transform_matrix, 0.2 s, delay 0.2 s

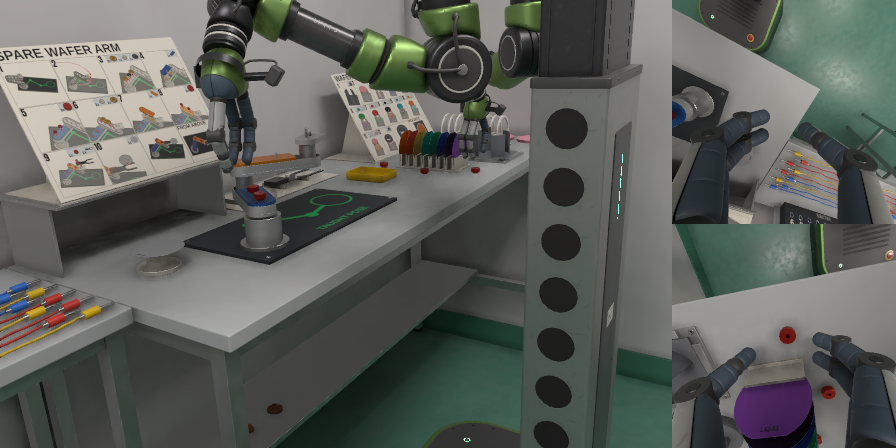R 280 -489 58, 0 0 -100, 9 100 0, 62, tips 0 -40 145, 12 39 146, -12 39 146. L 262 460 230, 0 -1 -100, -37 93 -1, 31, tips 0 25 145, 12 -24 146, -12 -24 146. Base. Camera -381 1113 403, 55 -78 -30, -82 -56 -6
right matrix: -0.996 0.094 0.003 0.280 0.094 0.996 -0.003 -0.489 -0.004 -0.003 -1.000 0.058; gripper: 0.062; thumb: 0.000 -0.040 0.145; index: 0.012 0.039 0.146; middle: -0.012 0.039 0.146
left matrix: -0.931 -0.366 0.005 0.262 -0.366 0.931 -0.006 0.460 -0.002 -0.007 -1.000 0.230; gripper: 0.031; thumb: 0.000 0.025 0.145; index: 0.012 -0.024 0.146; middle: -0.012 -0.024 0.146
base: 0.000 0.000 0.000

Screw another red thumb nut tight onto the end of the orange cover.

right gripper: 0.036; thumb: 0.000 -0.029 0.145; index: 0.012 0.028 0.146; middle: -0.012 0.028 0.146
left matrix: -0.931 -0.366 0.004 0.262 -0.366 0.931 -0.007 0.460 -0.001 -0.008 -1.000 0.230; thumb: 0.000 0.025 0.146; middle: -0.012 -0.025 0.146
